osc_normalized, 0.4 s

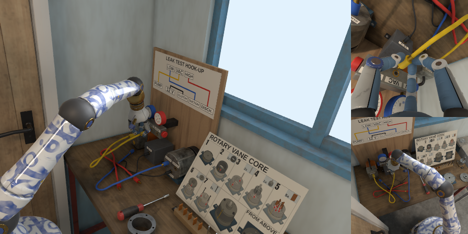R 669 105 983, 28 8 -96, -5 100 6, 9, tips 0 -17 146, 8 8 145, -4 9 142. Base. Camera -35 -638 1536, 72 56 -41, 65 -75 10

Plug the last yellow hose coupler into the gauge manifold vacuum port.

[0.029, 0.013, 0.004, 0.006, 0.012, -0.036, 0.58, 0.000, 0.000, 0.000, 0.000, 0.000, 0.000, 0.000, 0.000, 0.000, 0.000, 0.000, 0.000]
